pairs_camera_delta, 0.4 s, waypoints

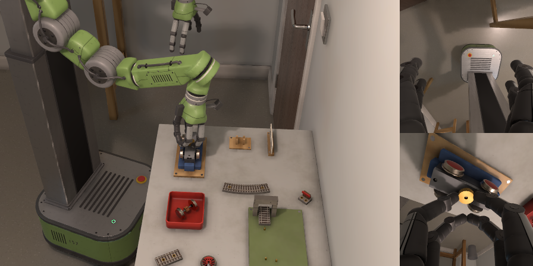R -42 23 1566, -19 78 60, 43 61 -66, 19, tips 18 -17 147, 18 17 147, -18 7 143, -18 -6 143. L -48 -325 1823, -1 74 67, -38 62 -69, 126, tips 18 74 147, 18 -74 147, -18 -74 147, -18 74 147. Base. Camera 1148, 1 -74 -67

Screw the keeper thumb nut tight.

R: position x=-2 y=-5 z=+3 rotation rx=-0.1 ry=+14.7 rz=+13.6 grip=-15 thumb thumb_x=+0 thumb_y=+10 thumb_z=-4 index index_x=+0 index_y=-15 index_z=-6 middle middle_x=+0 middle_y=-2 middle_z=-1 ring ring_x=+0 ring_y=+2 ring_z=-1 | L: position x=+0 y=+0 z=+0 rotation rx=+0.0 ry=+0.0 rz=+0.0 | base forward=+0 left=+0 turn_left=+0.0
